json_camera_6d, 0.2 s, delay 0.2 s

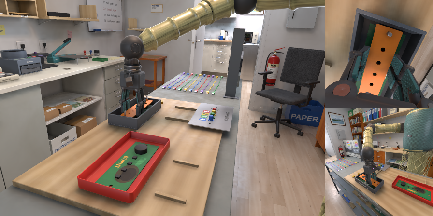R -115 4 871, -4 94 34, -94 -15 31, 49. Camera 367, 3 -94 -34
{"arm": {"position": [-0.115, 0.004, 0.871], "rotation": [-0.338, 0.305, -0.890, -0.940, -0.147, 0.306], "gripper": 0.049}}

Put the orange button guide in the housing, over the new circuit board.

{"arm": {"position": [-0.115, 0.005, 0.872], "rotation": [-0.338, 0.310, -0.889, -0.941, -0.144, 0.307], "gripper": 0.066}}
